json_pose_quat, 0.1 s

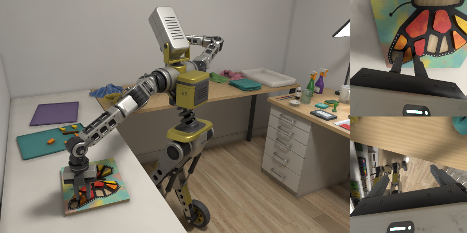R 320 -338 257, 0 0 -100, 0 -100 0, 110. L -71 735 39, 0 0 -100, -69 -72 0, 28. Base. Camera -872 1253 750, 54 -74 -39, -80 -60 1
{"right": {"position": [0.320, -0.338, 0.257], "rotation": [0.000, 1.000, -0.001, 0.000], "gripper": 0.110}, "left": {"position": [-0.071, 0.735, 0.039], "rotation": [0.000, 0.927, -0.374, 0.000], "gripper": 0.028}, "base": [0.000, 0.000, 0.000]}

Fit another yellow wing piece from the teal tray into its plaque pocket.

{"left": {"position": [-0.067, 0.733, 0.053], "gripper": 0.037}}
